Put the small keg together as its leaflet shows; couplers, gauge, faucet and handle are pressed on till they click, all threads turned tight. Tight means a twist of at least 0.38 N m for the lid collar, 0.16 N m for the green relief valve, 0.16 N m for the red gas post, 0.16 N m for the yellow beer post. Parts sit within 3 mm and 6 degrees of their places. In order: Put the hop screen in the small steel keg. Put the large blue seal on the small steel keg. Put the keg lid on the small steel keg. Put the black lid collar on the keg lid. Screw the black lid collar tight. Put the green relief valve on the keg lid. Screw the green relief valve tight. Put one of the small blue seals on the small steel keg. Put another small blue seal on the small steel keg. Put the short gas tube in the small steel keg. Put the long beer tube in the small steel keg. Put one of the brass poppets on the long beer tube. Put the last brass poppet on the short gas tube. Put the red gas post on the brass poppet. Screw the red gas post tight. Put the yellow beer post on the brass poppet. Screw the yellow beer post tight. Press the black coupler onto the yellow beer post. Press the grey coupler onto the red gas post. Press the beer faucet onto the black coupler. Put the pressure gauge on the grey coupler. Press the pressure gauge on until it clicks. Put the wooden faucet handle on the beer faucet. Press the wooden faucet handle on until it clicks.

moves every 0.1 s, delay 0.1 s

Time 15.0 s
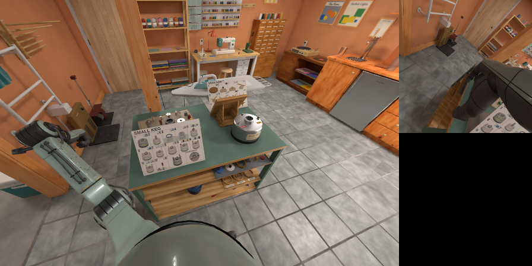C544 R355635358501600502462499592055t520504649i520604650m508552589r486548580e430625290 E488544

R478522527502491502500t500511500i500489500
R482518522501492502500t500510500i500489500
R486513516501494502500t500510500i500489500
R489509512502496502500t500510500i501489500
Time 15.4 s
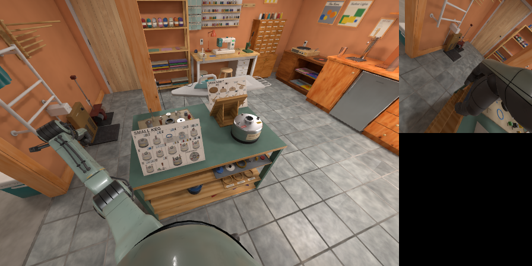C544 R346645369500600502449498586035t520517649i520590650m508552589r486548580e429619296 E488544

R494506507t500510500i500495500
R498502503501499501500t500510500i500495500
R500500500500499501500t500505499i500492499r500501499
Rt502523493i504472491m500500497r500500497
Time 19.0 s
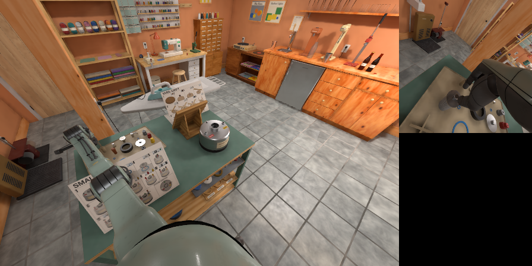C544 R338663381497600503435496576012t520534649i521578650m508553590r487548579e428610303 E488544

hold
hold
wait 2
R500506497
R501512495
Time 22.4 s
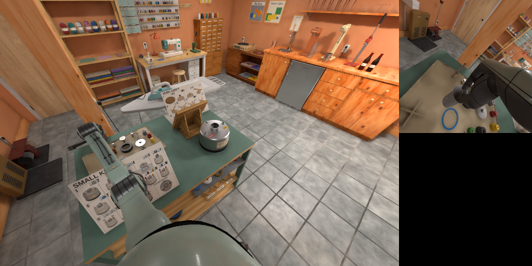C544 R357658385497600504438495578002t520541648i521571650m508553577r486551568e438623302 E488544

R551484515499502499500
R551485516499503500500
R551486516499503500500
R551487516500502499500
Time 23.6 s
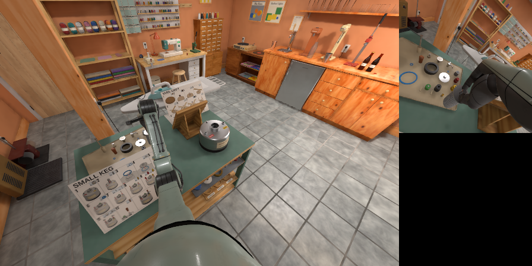C544 R424640406497600504448496585003t520541648i521571650m508554575r486551567e469634314 E488544

R550488515500502500500
R550488515500503500500
R551488515500503500500
R551489515500503500500
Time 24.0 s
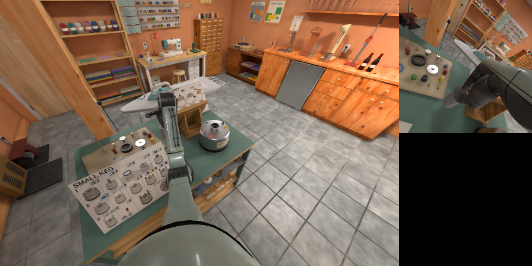C544 R447635412498600504452495587003t520541648i521571650m508554575r486551567e480632319 E488544

R550489515500503499500
R550488515
R550489515500502499500
R550489516500503500500
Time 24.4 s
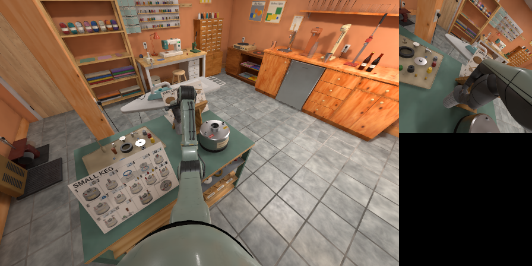C544 R470630419498600504455496589003t520541648i521571650m508554575r486551567e492627324 E488544

R550490516500503500500
R551489515500503500500
R551490515500503500500
R550491515500503500500
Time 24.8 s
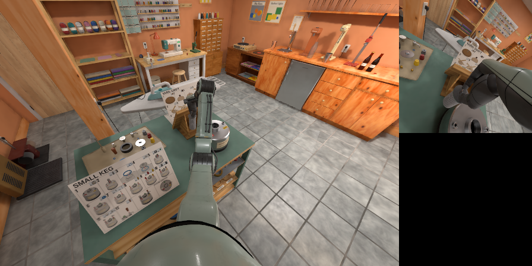C544 R493625426498600503459496591003t520541648i521571650m508554575r486551567e504620329 E488544

R550491515501503499500
R550492515501503499500
R550494515
R546498514501502500500
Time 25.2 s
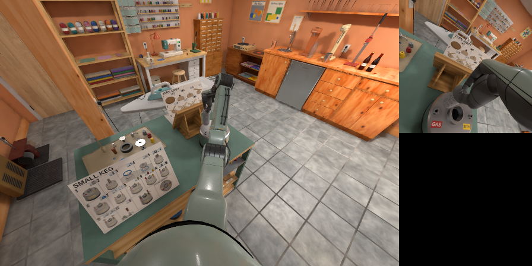C544 R515622433498600503462496593003t520541648i521571650m508554575r486551567e516611332 E488544

R538503511501503500500
R524509507
R510514503
R501512501
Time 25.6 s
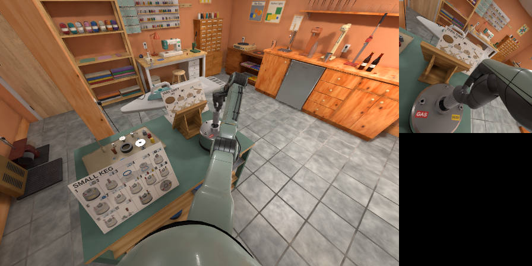C544 R530624437498600504465496593003t520541648i521571650m508554575r486551567e524604334 E488544

R499505500
hold
hold
hold
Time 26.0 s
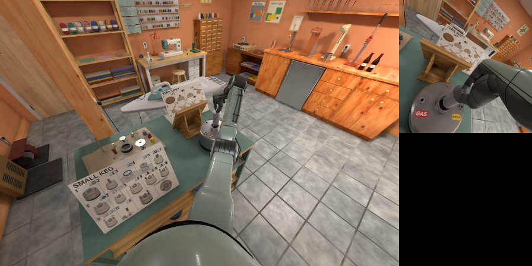C544 R530627438498600504465496593003t520541648i521571650m508554575r486551567e524605333 E488544

hold
R500500500
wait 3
R499502500
R498504499
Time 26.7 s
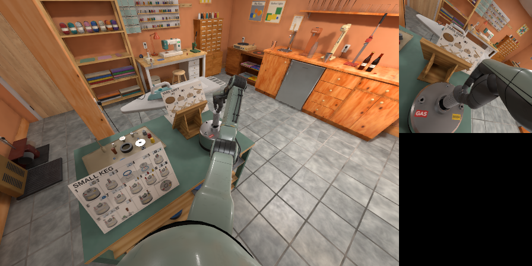C544 R530627438499600504465496594003t520541648i521571650m508554575r486551567e524606333 E488544

R498506499
R498506500
R499507500
R500507500
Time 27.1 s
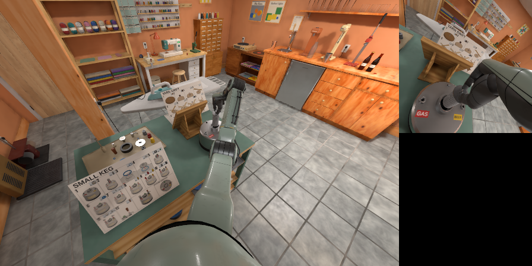C544 R529630438499600504465495594003t520541648i521571650m508554575r486551567e524607332 E488544

R500507499
R500507499
R500509500
R500513500
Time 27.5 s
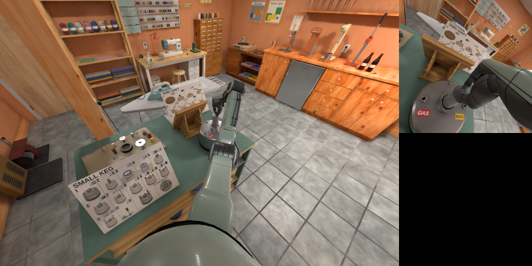C544 R529633437499600504465496594003t520541648i521571650m508554575r486551567e524609332 E488544

R500519500
R500525500
R500529500
R499531500
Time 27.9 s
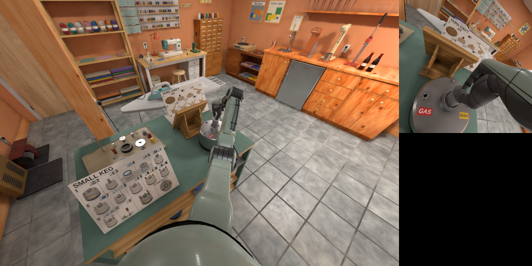C544 R529643437499600504465496593003t520541648i521571650m508554575r486551567e523612330 E488544

R499530499
R500525500
R500519500
R500514499
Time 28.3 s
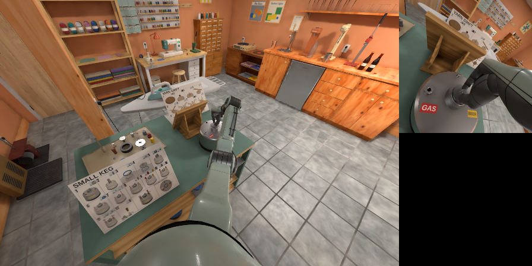C544 R529655437498600504465496594003t520541648i521571650m508554575r486551567e522617328 E488544

R500510499
R500507500
R500504500
hold
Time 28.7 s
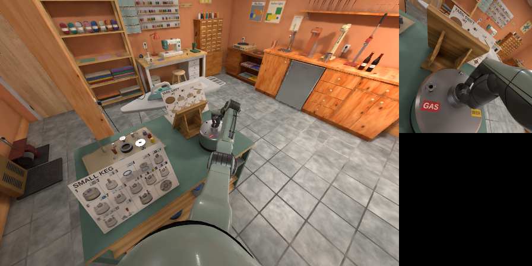C544 R529660437499600504465496593003t520541648i521571650m508554575r486551567e522618327 E488544

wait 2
Rt500503499i501496499
Rt500499500i500499500
R500497500i499500500
R500493500i500499500
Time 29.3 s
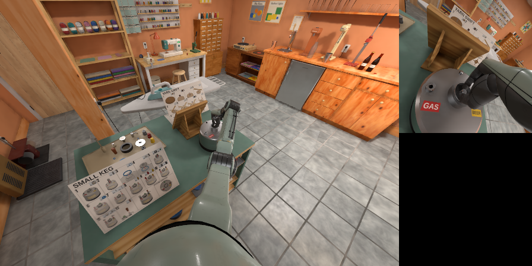C544 R529660437499600504465496593003t519541648i521572650m508554575r486551567e522618327 E488544

R500488499t500501500
R500485499
R500488500t500501500i500501500m500500502r500499503
R500494501t500499500m500499508r500499506
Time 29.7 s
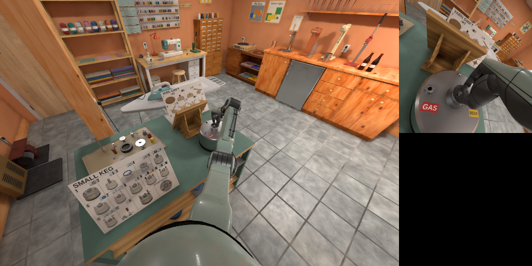C544 R529655437499600504465495594003t519541648i521571650m508554575r486551567e522618327 E488544

Rm500499506r500499506
Ri500501500m500499509r500499507
Rr500499506
Rt500498501i499503501m500499504r500499504
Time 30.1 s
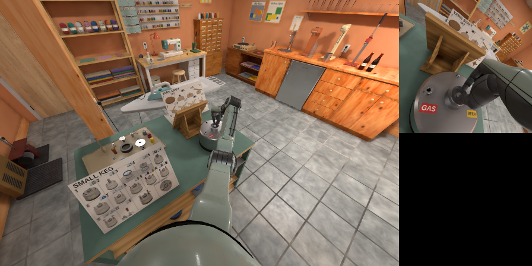C544 R529654437499600504465496594004t519540648i521573650m508552583r487550575e522617328 E488544

Rt499487503i498515503m500500502
Rt500469503i498533502
Rt500457500i499543498m500501502r500500501
Rt501462496i500535495
